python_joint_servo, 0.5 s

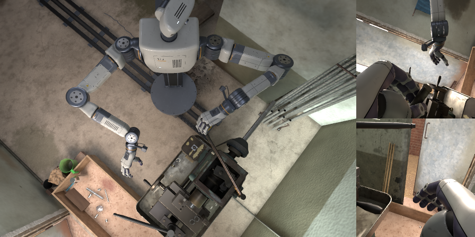R joints 94 44 -112 102 -156 64 -46, 687 -208 205, 51 25 -82, 72 -64 26, 69, tips 15 5 124, 21 89 125, 4 89 126, -12 90 122, -28 91 109. L joints 99 72 -75 125 104 -43 -29, 486 157 417, 54 -21 -81, -15 93 -34, 6, tips 18 -37 124, 21 -59 125, 4 -58 124, -13 -52 120, -28 -57 109. Torso joints 726. Camera 616 36 1408, -18 0 -98, 2 100 0
right.servo_j([1.637, 0.768, -1.949, 1.783, -2.731, 1.114, -0.802])
right.gripper.move(0.069)
right.move_thumb(0.015, 0.005, 0.124)
right.move_index(0.021, 0.089, 0.125)
right.move_middle(0.004, 0.089, 0.126)
right.move_ring(-0.012, 0.090, 0.122)
right.move_little(-0.028, 0.091, 0.109)
left.servo_j([1.720, 1.250, -1.313, 2.187, 1.807, -0.759, -0.508])
left.gripper.move(0.006)
left.move_thumb(0.018, -0.037, 0.124)
left.move_index(0.021, -0.059, 0.125)
left.move_middle(0.004, -0.058, 0.124)
left.move_ring(-0.013, -0.052, 0.120)
left.move_little(-0.028, -0.057, 0.109)
torso.move(0.726)

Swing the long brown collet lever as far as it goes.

right.servo_j([1.642, 0.768, -1.961, 1.777, -2.732, 1.101, -0.794])
right.move_index(0.021, 0.089, 0.126)
right.move_little(-0.027, 0.091, 0.109)
left.servo_j([1.713, 1.206, -1.310, 2.174, 1.767, -0.756, -0.467])
left.gripper.move(0.000)
left.move_thumb(0.018, -0.071, 0.107)
left.move_index(0.020, -0.042, 0.118)
left.move_middle(0.005, -0.052, 0.121)
left.move_ring(-0.012, -0.052, 0.120)
torso.move(0.727)
